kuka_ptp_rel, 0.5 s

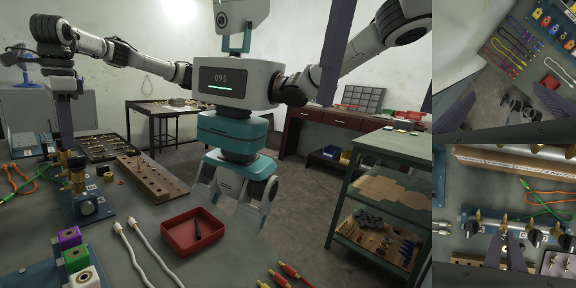R joints 104 18 -98 56 -77 94 -130, 591 -150 989, 0 0 -100, -21 -98 0, 11. L joints 145 49 -131 60 117 -110 40, 464 464 1175, 0 0 -100, 59 -81 0, 128. Torso joints 327. Base. Camera 811 461 1195, -78 -54 -32, -59 81 8

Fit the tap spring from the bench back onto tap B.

R: PTP_REL {A1 -1.02, A2 0.47, A3 -0.27, A4 1.13, A5 -0.50, A6 -1.21, A7 0.55}
R: GRIP(0.4)
